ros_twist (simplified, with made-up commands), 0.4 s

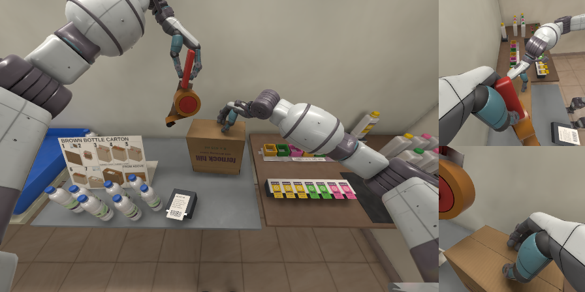R 714 -17 1085, -2 50 -87, 98 17 8, 40, tips 22 28 153, 34 89 154, 9 88 154. L 720 130 1323, -39 14 -91, -30 91 27, 16, tips 22 -42 152, 34 -78 155, 9 -78 154. Base. Head 0 46. Camera 132 0 1531, 70 0 -72, 0 -100 0

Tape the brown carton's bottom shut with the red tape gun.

right_twist: {linear: {x: 0.000, y: 0.000, z: 0.000}, angular: {x: 0.00, y: 0.00, z: 0.00}}
right_gripper: {position: 0.040}
right_thumb: {thumb_x: 0.000, thumb_y: 0.003, thumb_z: 0.000}
right_index: {index_x: 0.000, index_y: 0.000, index_z: 0.000}
right_middle: {middle_x: 0.001, middle_y: -0.006, middle_z: -0.004}
left_twist: {linear: {x: 0.105, y: -0.015, z: 0.002}, angular: {x: -0.55, y: -0.24, z: -0.34}}
left_gripper: {position: 0.001}
left_thumb: {thumb_x: 0.000, thumb_y: 0.000, thumb_z: 0.000}
left_index: {index_x: 0.000, index_y: 0.000, index_z: 0.000}
left_middle: {middle_x: 0.000, middle_y: 0.000, middle_z: 0.000}
cmd_vel: {linear: {x: 0.000, y: 0.000}, angular: {z: 0.000}}
head: {pan: 0.00, tilt: 0.00}
